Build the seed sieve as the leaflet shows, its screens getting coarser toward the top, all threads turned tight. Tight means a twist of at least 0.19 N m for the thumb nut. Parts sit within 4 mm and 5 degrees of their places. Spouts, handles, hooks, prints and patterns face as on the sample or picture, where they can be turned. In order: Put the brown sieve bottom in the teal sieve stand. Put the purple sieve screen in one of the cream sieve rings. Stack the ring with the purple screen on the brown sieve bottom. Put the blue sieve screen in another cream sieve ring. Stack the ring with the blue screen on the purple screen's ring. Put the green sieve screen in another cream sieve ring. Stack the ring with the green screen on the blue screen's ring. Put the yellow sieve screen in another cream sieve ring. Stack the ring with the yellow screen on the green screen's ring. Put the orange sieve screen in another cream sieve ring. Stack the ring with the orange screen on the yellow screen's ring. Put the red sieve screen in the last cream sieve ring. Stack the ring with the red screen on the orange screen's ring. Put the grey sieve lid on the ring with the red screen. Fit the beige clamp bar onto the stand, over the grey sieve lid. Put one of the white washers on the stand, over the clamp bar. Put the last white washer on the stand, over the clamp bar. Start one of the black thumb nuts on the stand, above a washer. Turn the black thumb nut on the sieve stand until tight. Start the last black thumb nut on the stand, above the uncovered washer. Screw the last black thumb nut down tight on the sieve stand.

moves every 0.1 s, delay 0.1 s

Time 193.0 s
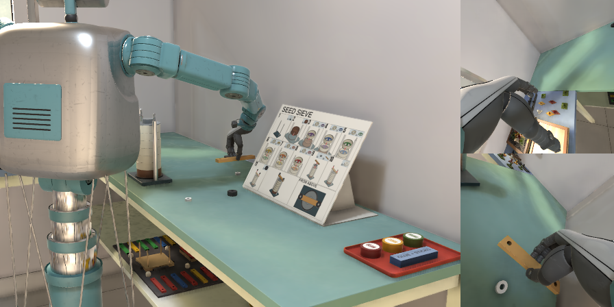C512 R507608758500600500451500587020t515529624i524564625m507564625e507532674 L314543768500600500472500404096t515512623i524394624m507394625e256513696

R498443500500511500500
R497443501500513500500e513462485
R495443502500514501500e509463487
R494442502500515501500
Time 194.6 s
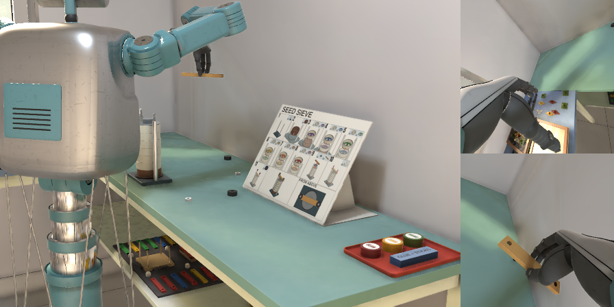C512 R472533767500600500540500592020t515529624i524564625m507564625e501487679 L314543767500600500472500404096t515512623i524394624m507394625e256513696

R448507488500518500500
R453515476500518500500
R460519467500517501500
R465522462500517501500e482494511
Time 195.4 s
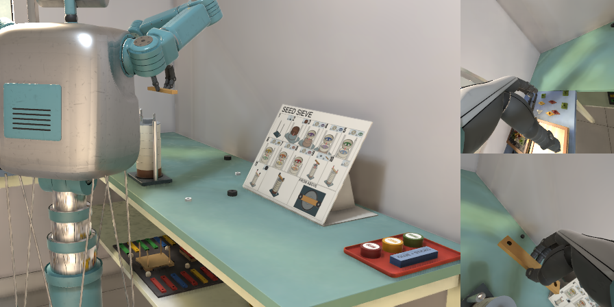C512 R437548741500600500580500560020t515529624i524564625m507564625e479480696 L314543767500600500472500404096t515512623i524394624m507394625e256514696

R479522463499510501500e481502512
R483519469500508501500
R488516477500506500500
R492512484499505500500
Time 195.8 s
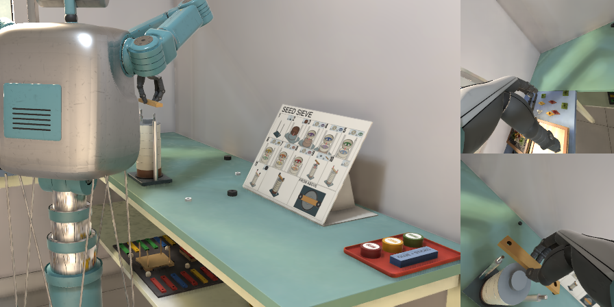C512 R430556729500600500586500551020t515529624i524564625m507564625e474480700 L314543767500600500472500404096t515512623i524394624m507394625e256513696

R496506492
R498502497
Rt502514497m499492497
hold
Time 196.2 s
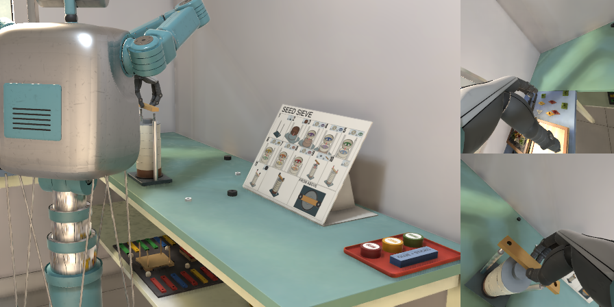C512 R428558726500600499588500548020t515529624i524564625m507564625e471482702 L314543767500600500472500404096t515512623i524394624m507394625e256513696

hold
hold
R501501501501499500500
R501502502501498500500
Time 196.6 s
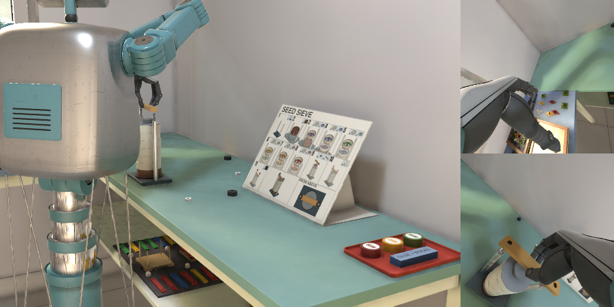C512 R428558726500600499588500548020t516529625i524564625m506564625e471482702 L314543767500600500472500404096t515512623i524394624m507394625e255513696

R501503502
R500503501
R500504500
R500505500
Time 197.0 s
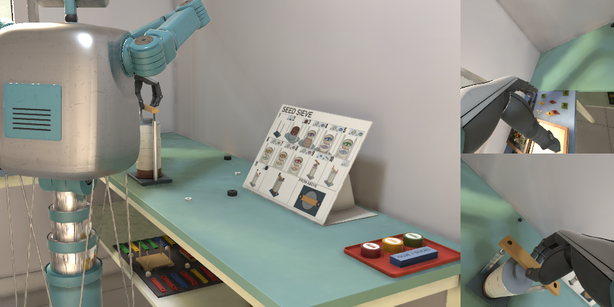C512 R429559726500600500587500549020t516529625i524564625m506564625e471482702 L314543768500600500472500404096t515512623i524394624m507394625e255513696

R500510500
R500514500
R500515500
R500513500
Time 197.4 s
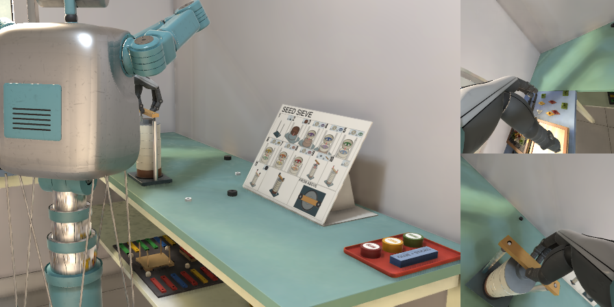C512 R429565726500600500587500549020t516529625i524564625m506564625e471486704 L314543768500600500472500404096t515512623i524394624m507394625e255513696

R500508500
hold
hold
hold
R500499500t500510497i500496499m500495498
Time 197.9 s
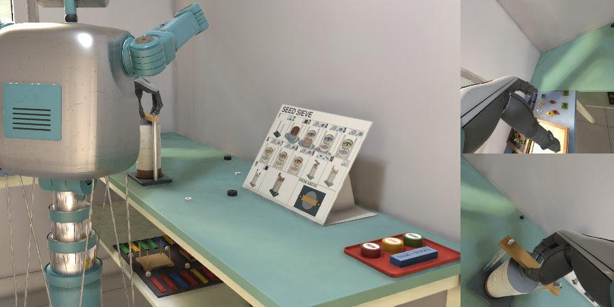C512 R429567726500600500587500549020t516529625i524564625m506564625e470487705 L314543768500600500472500404096t515512623i524394624m507394625e255513696

Rt500503500i500499500m500499500
R500499500t500499500i500501500m500501500
Rt500499500i500501500m500501500
R500499500t500498500i500502500m500502500
R500498500t500498500i500503500m500503500
R500494500t500493500i500507500m500506500
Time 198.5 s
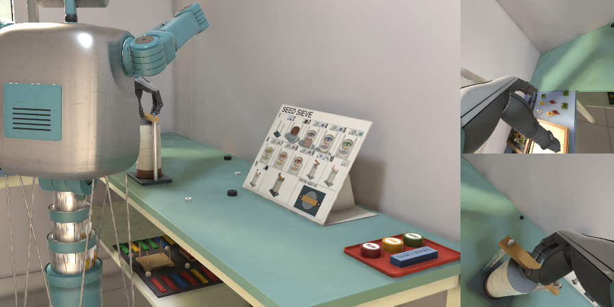C512 R429566726500600500587500549024t516526625i524566625m506566625e470487704 L314543768500600500472500404096t515512623i524394624m507394625e256513696

R500490500t500490499i500511500m500511500
R500487500i500509500
R500486500
R500490500
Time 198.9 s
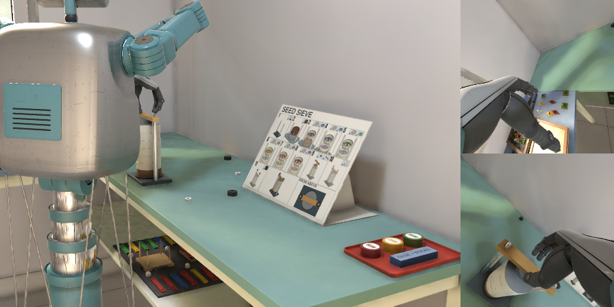C512 R428562726500600500587500549044t516517624i524576625m506576625e471484703 L314543767500600500472500404096t515512623i524394624m507394625e255513696

hold
hold
hold
hold
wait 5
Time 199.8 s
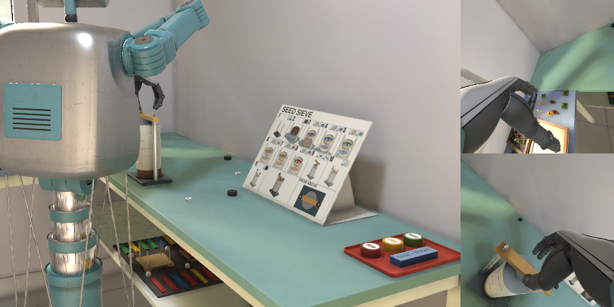C512 R428560726500600500587500549046t516516624i524577625m506577625e471484702 L314543767500600500472500404096t515512623i524394624m507394625e255513696

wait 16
Rt499496501i499505501m499495498
Rt499487502i496515502m499482487
Rt500478501i495522501m499470469
Rt500476498i493519498m500474459
Ri495514496m501484466
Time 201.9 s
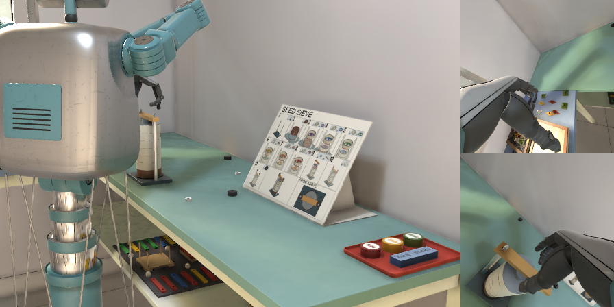C512 R428560726500600500587500549062t515496625i519599626m505549597e471484702 L314543767500600500472500404096t515512623i524394624m507394625e255513696

hold
Rm501498493
Rm500500494
hold
